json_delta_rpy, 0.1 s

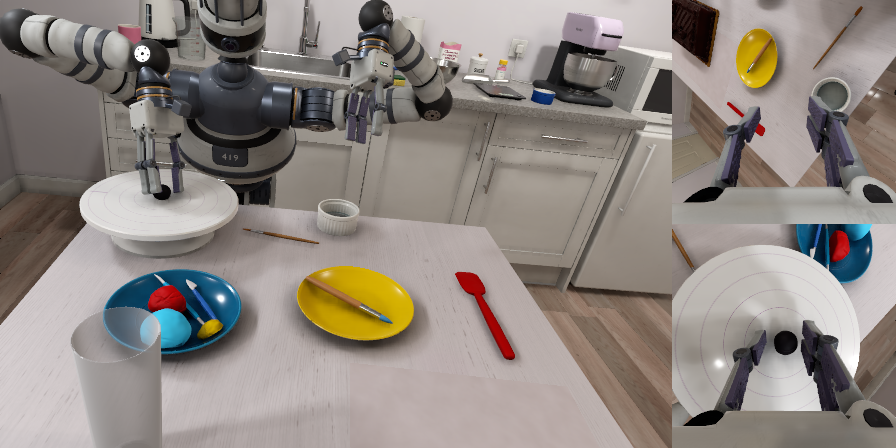R 447 -72 904, 45 19 -87, 73 -64 24, 46. L 376 299 1026, 55 -1 -84, -76 -41 -49, 60. Camera 1282 155 1297, -88 11 -47, 5 99 13

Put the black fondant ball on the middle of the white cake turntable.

{"right": {"position": {"x": -5.1, "y": -0.3, "z": 13.9}}}
